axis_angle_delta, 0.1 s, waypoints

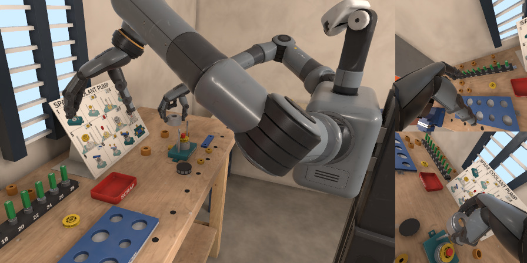R 607 -45 178, -1 1 -100, 79 62 0, 50, tips 16 12 124, 26 79 125, 6 79 124, -13 41 58. L 514 415 372, 0 0 -100, -79 -61 0, 96, tips 17 13 122, 29 -106 123, 6 -107 125, -18 -107 121. Base. Camera 73 859 588, 39 -83 -41, -89 -45 5

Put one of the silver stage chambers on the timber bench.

right position: 0.6 2.9 -0.2; rotation: -0.88 -0.44 0.18 0.1; gripper: 3.5; thumb: 0.1 1.9 -0.3; index: -0.1 -1.1 -0.1; middle: 0.0 -1.0 -0.2; ring: 0.0 0.0 -0.1
left position: 0.0 0.1 0.0; rotation: -0.82 0.03 -0.57 0.2
base: 0.0 0.0 -0.1
